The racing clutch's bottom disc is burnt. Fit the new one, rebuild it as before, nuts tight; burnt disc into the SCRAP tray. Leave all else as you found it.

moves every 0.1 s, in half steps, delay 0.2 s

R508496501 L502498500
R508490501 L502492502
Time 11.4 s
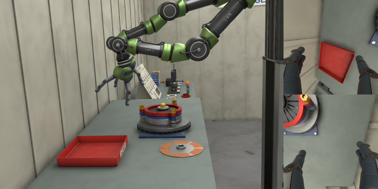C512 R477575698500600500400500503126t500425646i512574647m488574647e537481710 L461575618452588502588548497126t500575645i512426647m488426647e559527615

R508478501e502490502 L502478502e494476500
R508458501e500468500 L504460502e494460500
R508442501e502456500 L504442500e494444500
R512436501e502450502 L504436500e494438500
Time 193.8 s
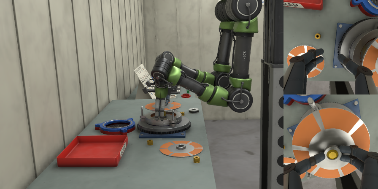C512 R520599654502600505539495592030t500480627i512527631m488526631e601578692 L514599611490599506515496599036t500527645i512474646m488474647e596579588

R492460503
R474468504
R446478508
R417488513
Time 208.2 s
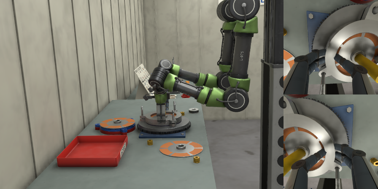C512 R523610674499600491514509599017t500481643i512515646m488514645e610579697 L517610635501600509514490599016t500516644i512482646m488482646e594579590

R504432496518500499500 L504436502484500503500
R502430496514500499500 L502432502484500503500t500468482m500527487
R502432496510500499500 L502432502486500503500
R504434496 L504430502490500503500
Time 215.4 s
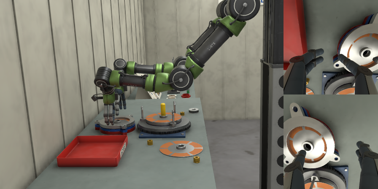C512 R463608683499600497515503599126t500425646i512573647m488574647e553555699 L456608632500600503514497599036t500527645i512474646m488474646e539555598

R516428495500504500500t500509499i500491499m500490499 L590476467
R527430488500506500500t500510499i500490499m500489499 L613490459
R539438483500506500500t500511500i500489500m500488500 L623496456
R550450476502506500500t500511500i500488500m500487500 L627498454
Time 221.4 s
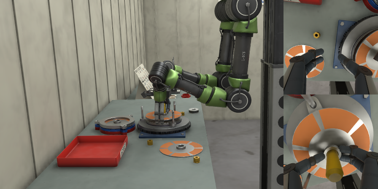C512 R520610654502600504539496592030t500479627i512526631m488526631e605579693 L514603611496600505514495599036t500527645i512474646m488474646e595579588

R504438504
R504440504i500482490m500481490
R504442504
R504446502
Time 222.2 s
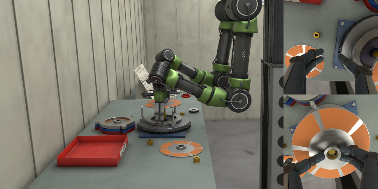C512 R520595654502600505539495592030t500479627i512526631m488526631e600578691 L514603611496600505514495599036t500527645i512474646m488474646e595579588

R456474507
R427486512
R399492516
R379492518
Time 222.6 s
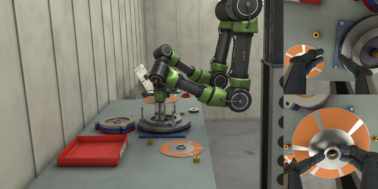C512 R518590654502600505539495592030t500479627i512526631m488526631e595576690 L514603611496600505514495599036t500527645i512474646m488474646e595579588

R369492520
R363492521
R361492523
R359492521
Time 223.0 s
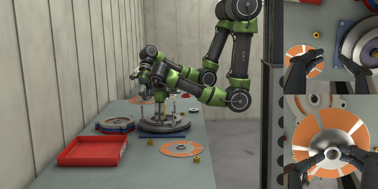C512 R497590657502600505539495592030t500479627i512526631m488526631e581572688 L514603611496600505514495599036t500527645i512474646m488474646e595579588

R359492521
R369508520t500518490i500481489m500481488
R387536519
R417568513
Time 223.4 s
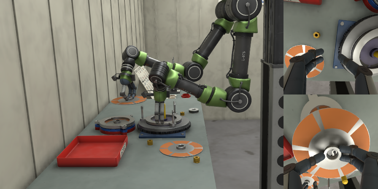C512 R474590660503600505539495592030t500479627i512526631m488526631e563562688 L514603611496600505514495599036t500527645i512474646m488474646e595579588

R452592508
R480596504
R498586502
R502564500
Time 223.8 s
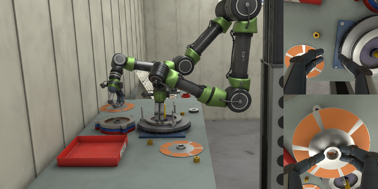C512 R461599662503600505539495592030t500479627i512526631m488526631e552553688 L514603611496600505514495599036t500527645i512474646m488474646e595579588

R504544500498500502500
R504530500496500502500
R504522500496500502500
R504516500496500502500
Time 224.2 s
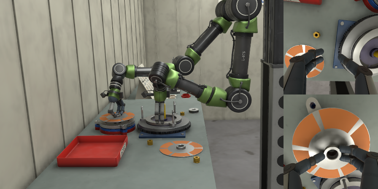C512 R460613662502600504539495592030t500479627i512526631m488526631e552553688 L514603611496600505514495599036t500527645i512474646m488474646e595579588

Rt500518491
R502500502
hold
hold
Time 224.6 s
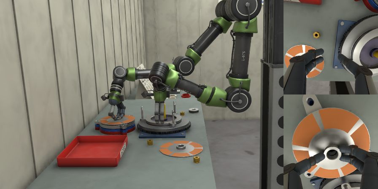C512 R460616662501600502539497592030t500479627i512526631m488526631e553554689 L514603611496600505514495599036t500527645i512474646m488474646e595579588

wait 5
R502496500t500510496i500490495m500489495
Rt500499500i500499500m500499500
Rt500499500i500501500m500501500
Rt500497500i500503500m500503500
Rt500497500i500504500m500504500
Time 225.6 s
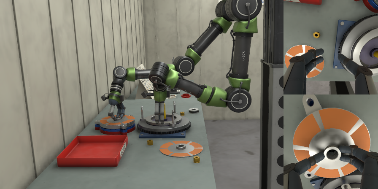C512 R460616662501600502539498592032t500477628i512527631m488526631e553553689 L514603611496600505514495599036t500527645i512474646m488474646e595579588

Rt500493500i500506500m500506499
R504500502i500503499m500504499
Rt500495501i500501499m500501499
R504490502
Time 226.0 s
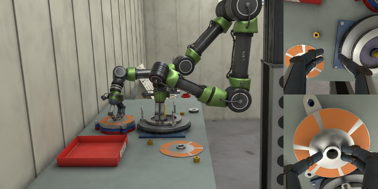C512 R460616662501600502539498592042t500472628i512531631m488531631e552553689 L514603611496600505514495599036t500527645i512474646m488474646e595579588

R504474502i500499500
R502458500
R502450500t500499500
R502454500
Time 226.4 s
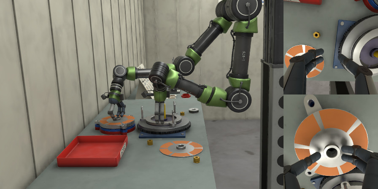C512 R460614663501600502539498592046t500469629i512531631m488531630e553554689 L514603611496600505514495599036t500527645i512474646m488474646e595579588

hold
hold
R502494502
hold
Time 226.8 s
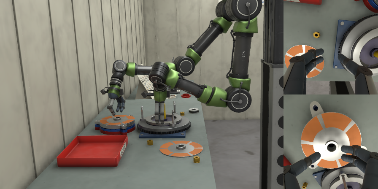C512 R460608662501600502539498592046t500468629i512531631m488531630e553554689 L514603611496600505514495599036t500527645i512474646m488474646e595579588

hold
Rt500498502i500502502m500501502
Rt500488511i500511510m500510510
Rt500473517i500526516m500526516
Rt500465514i500532514m500532514
Rt500471506i500527507m500527507
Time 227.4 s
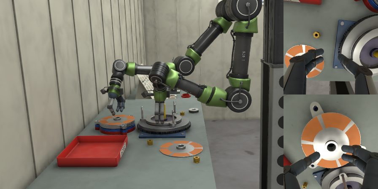C512 R460607663501600502539498592053t500464633i512535634m488534634e553554689 L514603611496600505514495599036t500527645i512474646m488474646e595579588

Ri500514501
Rt500492499i500509499m500509499
Rt500497499m500505499
hold
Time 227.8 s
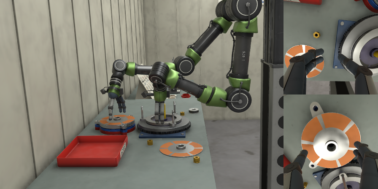C512 R460607663501600502539498592124t500428646i512569648m488569648e553554689 L514603611496600505514495599036t500527645i512474646m488474646e595579588

R504488500t500508500i500491500m500492500
R504468502t500512500i500488500m500488500
R506450502498498500500t500512500i500489500m500489500
R508440503498496502500t500511499i500490499m500490499
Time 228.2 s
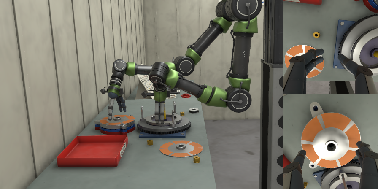C512 R460607663501600502539498592126t500427646i512572647m488571647e553554689 L514603611496600505514495599036t500527645i512474646m488474646e595579588

R516438503t500511499i500490499m500490499
R525440506498494500500t500511500i500490500m500489500
R535444507498494500500t500512500i500488500m500488500
R545452509t500513500i500488500m500488500
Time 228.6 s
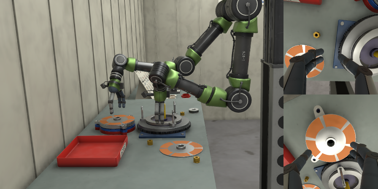C512 R461599663500600502538498593096t500443645i512556647m488556647e553554689 L514603611496600505514495599036t500527645i512474646m488474646e595579588

R553464510498496500500t500512500i500489500m500488500
R559474511498496500500t500512500i500488500m500488500
R563484513498494500500t500512500i500488500m500488500
R565490513498494500500t500512500i500488500m500488500
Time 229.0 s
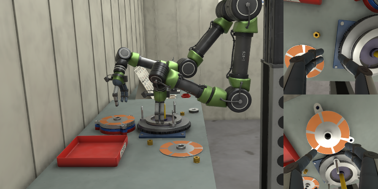C512 R467591664500600501535500594068t500457645i512543647m488542647e557557690 L514603611496600505514495599036t500527645i512474646m488474646e595579588

R567496513498494500500t500504500i500497500m500497500
R567498513498494500500t500515496i500488497m500488497
R567500513498494500500t500502500i500498500m500499500
R567500513t500513497i500489498m500489498
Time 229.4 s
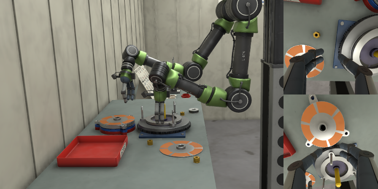C512 R477589666499600499532501595043t500470646i512531647m488530647e564563691 L514603611496600505514495599036t500527645i512474646m488474646e595579588

R567500513498496500500t500496502i500500501m500501501
R567498513498496500500
R567498513496494500500i500503501
R565498513
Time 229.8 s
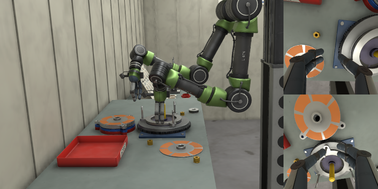C512 R488589668499600498530502595026t500479644i512523645m488523645e573568693 L514603611496600505514495599036t500527645i512474646m488474646e595579588

R565500513498494498500
R565500513498494498500
R567500513498494500500
R567500513498494500500
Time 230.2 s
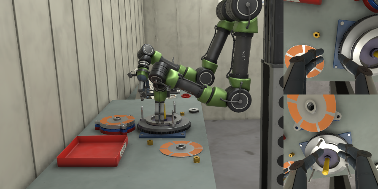C512 R498589670498600497527504596036t500473646i512525646m488526646e581572694 L514603611496600505514495599036t500527645i512474646m488474646e595579588

R567502513
R567504513498496500500
R563512513498496500500
R561520511498494500500
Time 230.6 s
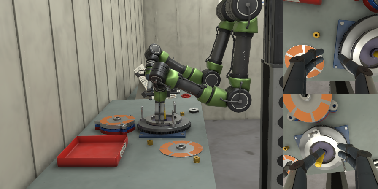C512 R508589672498600495524505597036t500473646i512526646m488526646e590575696 L514603611496600505514495599036t500527645i512474646m488474646e595579588

R555530510498494500500 L503498514
R549540508498494500500 L507498538
R539550507498494500500 L511498569502500498500
R529556506498494500500 L518498599
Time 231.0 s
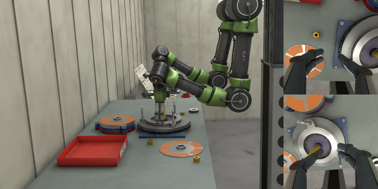C512 R518592674498600494521506598036t500473646i512526646m488526646e599578696 L514603612496600505514495599036t500527645i512474646m488474646e595579588

R518560505 L517510609504500496500
R512562503498496500500 L516528601504500496500
R506560502498496500500 L512542575504500496500
R504554500498494500500 L509546543504500496500
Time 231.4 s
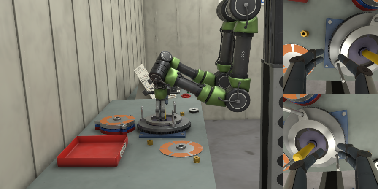C512 R523601675498600493518507598036t500473646i512526646m488526646e607579697 L516603625497600506514495599036t500527645i512474646m488474646e594579589

R502546500498494500500 L506542520504500496500
R502536500 L502534506504500496500
R502530500498498500500 L502530502
R502526500 L502526500
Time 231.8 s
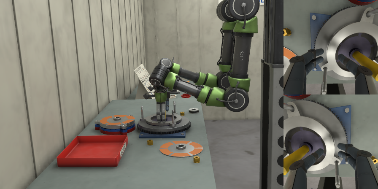C512 R523610675499600492515508598036t500473646i512526646m488526646e610579697 L517610634500600507514493599036t500527645i512474646m488474646e595579590

R502522500 L502522500
hold
hold
Li500500501
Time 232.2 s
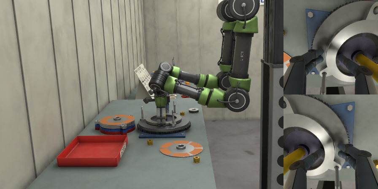C512 R523614675499600491514509599036t500473646i512525646m488526646e611579697 L517614635501600508514492599036t500527645i512474646m488474646e595579589

Ri500501501 Lm500500501
Rm500501501
hold
Rt500505500i500496501m500496501 Lt500495500i500504500m500504500
hold
Rt500506499i500496500m500496500 Lt500495500i500505500m500504500
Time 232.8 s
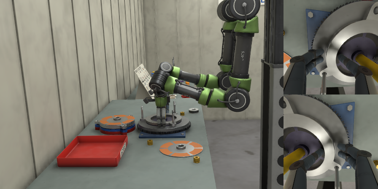C512 R523614675498600491514509599036t500473646i512525646m488526646e611579697 L517614635501600508514492599036t500527645i512474646m488474646e595579589

Rt500506500i500495500m500495500 Lt500495500i500504500m500504500
Ri500495500m500495500 Lt500495500i500504500m500504500
Rt500505500i500495500 Lt500495500i500504500m500504500
Rt500505500i500495500m500495500 Li500504500m500504500
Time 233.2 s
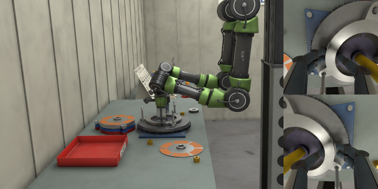C512 R523614675498600491514509599027t500477646i512521647m488521646e611579697 L517614635501600509514491599029t500525646i512479646m488479646e595579589

Rt500506500i500495500m500495500 Lt500494499i500501500m500504500
Ri500500499m500495500 Li500499500m500499500
Rt500506500m500500499 L502508498498500500500t500496498i500503499m500502499
R502510502t500508497i500494498m500495498 Lt500486495i500511496m500510496
Rt500521490i500483494m500484493 Lt500474488i500521492m500520492
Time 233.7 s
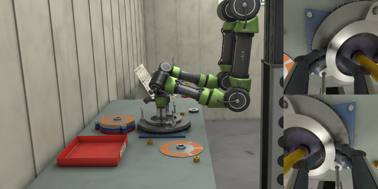C512 R523614674498599490514510598021t500479646i512517647m488517647e611579697 L517614635501600510514490599025t500524646i512481647m488482647e595579589

Rt500532482i500474489m500474488 Lt500468483i500527488m500526488
Rt500534480i500471487m500471486
Li500525488
hold
